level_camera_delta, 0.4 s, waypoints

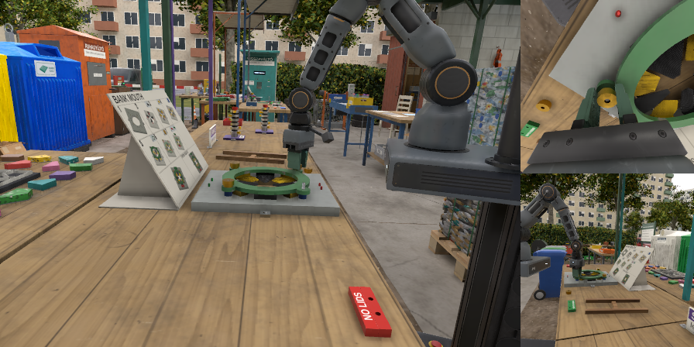R 119 234 994, -2 100 -1, -58 -1 -81, 27. Base. Camera 302, 1 26 97, 100 -3 0

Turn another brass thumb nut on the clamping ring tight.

R500500500499572500492 B500500500
